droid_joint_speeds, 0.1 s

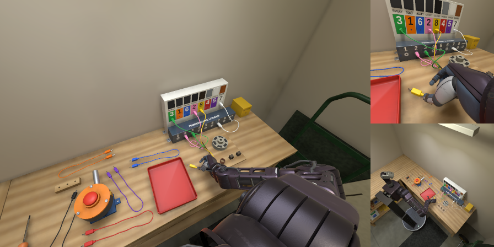R joints -17 58 -32 103 -25 -41 148, 382 -328 44, 48 33 -81, 57 -82 0, 13, tips 13 22 104, 13 57 105, 6 37 63, -8 34 56, -18 32 50. Torso joints 855. Base. Head -37 46. Camera 129 -37 728, 55 -42 -72, -60 -80 1

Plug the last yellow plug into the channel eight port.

[-0.04, 0.00, 0.06, -0.02, -0.06, 0.09, 0.09, 0.84, 0.000, 0.000, 0.000, 0.000, 0.000, 0.000, 0.000, 0.000, 0.000, 0.000, 0.000, 0.000, 0.000, 0.000, 0.000, 0.000, 0.000, 0.000, 0.00, 0.00, 0.00]
